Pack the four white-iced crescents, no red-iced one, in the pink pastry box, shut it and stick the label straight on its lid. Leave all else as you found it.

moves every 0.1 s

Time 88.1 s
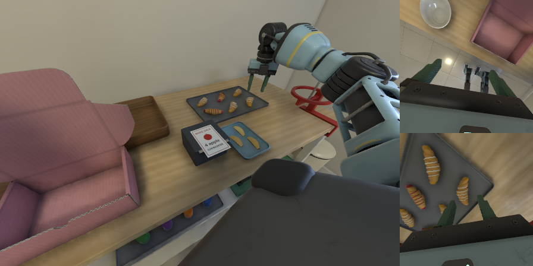C543 R563574403500600500598500479050e593534334 L417536239491599511576500566110e386508171 E459543

hold
hold
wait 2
R499499500
hold
R499500500
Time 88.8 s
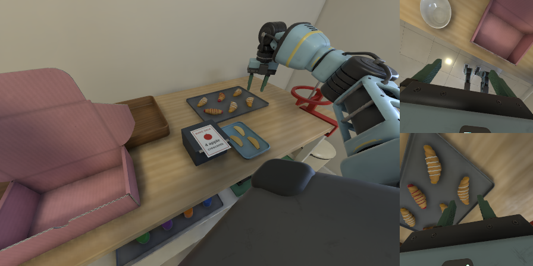C543 R562573403500600500598500479050e593534334 L417536239491599511576500566110e386508171 E459543

hold
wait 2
R499517502500508500500
R498533504500515500500
R498539504499514500500
R499534502500508500500
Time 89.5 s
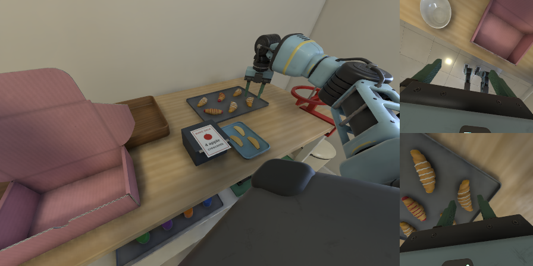C543 R561584404500600500593500464050e593537334 L417536239491599511576500566110e386508171 E459543

R500521501
R500507500
hold
hold
R500500500
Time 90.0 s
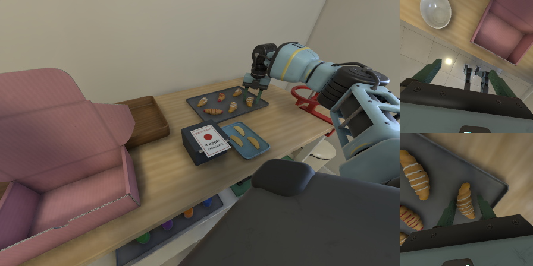C543 R561590405500600500592500462050e594539334 L417536239491599511576500566110e386508171 E459543

R500502500
R500505500
R500506500
R500506500
R500500500
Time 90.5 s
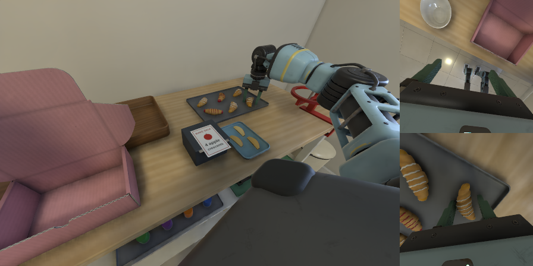C543 R561591405500600500593500462050e594540335 L417536239491599511576500566110e386508171 E459543

hold
hold
hold
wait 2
R500498500
R500497500500500500497
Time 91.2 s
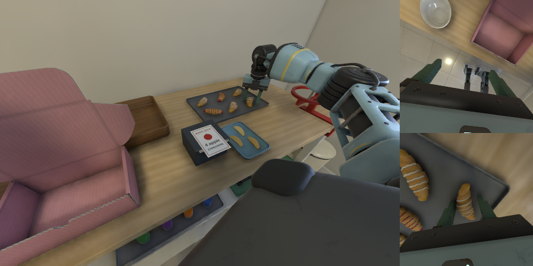C543 R561590404500600500593500462050e594540334 L417536239491599511576500566110e386508171 E459543

R500497500500500500496
R500499500
R500500500500500500497
hold
R500500500500500500497
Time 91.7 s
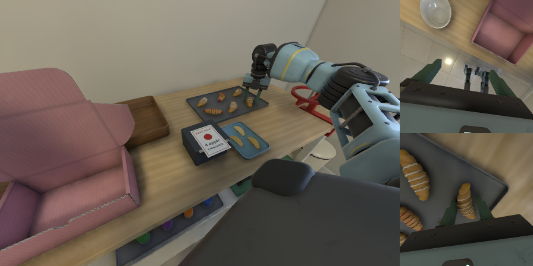C543 R561590404500600500593500462043e594539334 L417536239491599511576500566110e386508171 E459543

hold
R500500500500500500497
hold
R500500500500500500497
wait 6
R501501500
hold
hold
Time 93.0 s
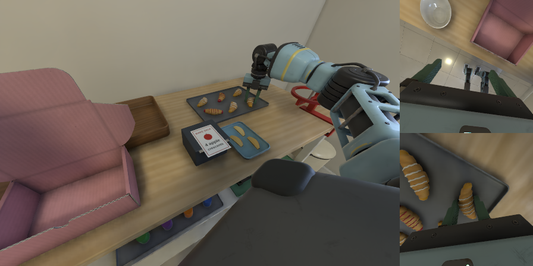C543 R561590405500600500593500462035e594539334 L417536239491599511576500566110e386508171 E459543

R500481500
R498462497
R489459487500498500500
R480468475500495500500
R471475465501493500500
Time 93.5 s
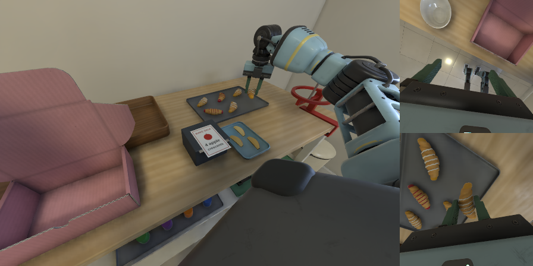C543 R556574397500600501594500467035e595536333 L417536239491599511576500566110e386508171 E459543

R465480458501491500500
R462484455500491500500
R462486455500491500500e502496498
R461488454500491500500e499495500
R459490452500491500500e493493503
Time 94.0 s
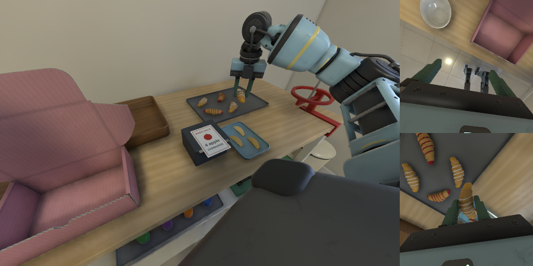C543 R538566376501600503598500481035e598535332 L417536239491599511576500566110e386508171 E459543

R458493451500490500500
R458495450501490500500
R458497450501491501500
R458499451500491501500
R458499451500491500500e472488510
